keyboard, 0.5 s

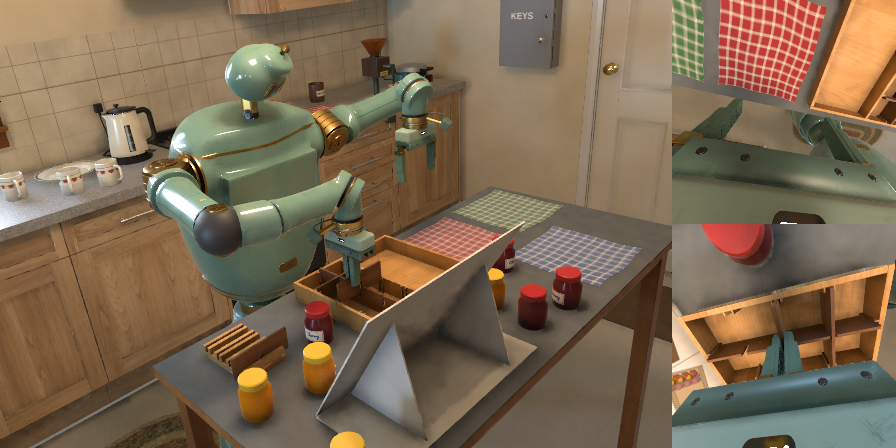R -18 630 1116, 0 100 0, -69 0 72, 4. L 169 501 1436, 0 100 0, -72 0 -69, 110. Base. Camera 716, -4 40 91, 100 9 0

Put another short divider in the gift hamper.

R> d1 f12 x4
